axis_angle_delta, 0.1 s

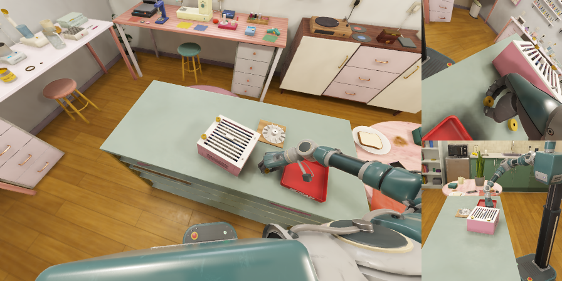R 366 -306 17, 1 0 -100, 17 99 0, 21, tips 14 25 125, 24 62 126, 6 60 126, -10 42 59, -21 41 53. Base. Head -5 58. Camera 121 -12 728, 53 -4 -85, -9 -100 0

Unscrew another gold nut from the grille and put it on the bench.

position: 0.0 0.0 0.0; rotation: 0.11 0.00 0.99 0.2; gripper: 2.4; thumb: 0.0 -0.2 0.0; index: 0.0 0.2 0.0; middle: 0.0 0.2 0.0; ring: 0.0 0.0 0.0; little: 0.0 0.0 0.0
base: 0.0 0.0 0.0
head: 0.1 -0.2
